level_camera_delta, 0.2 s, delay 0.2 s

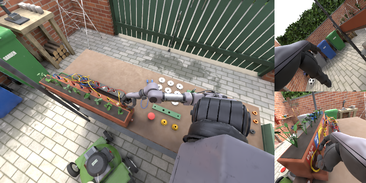R -75 692 273, -40 70 -58, -84 -3 54, 5, tips 16 32 108, 22 61 109, 5 43 74, -11 40 66, -27 38 59. L -375 644 -237, -50 83 24, 66 54 -52, 96, tips 15 12 123, 26 -105 124, 5 -106 125, -16 -106 122, -40 -102 103. Base. Head -63 60. Camera 782, 0 87 50, 100 0 0

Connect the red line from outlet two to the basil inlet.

R507464512498503494500t500500500i500500500m500500500r500500500l500500500 L500500500 B500500500 E500500
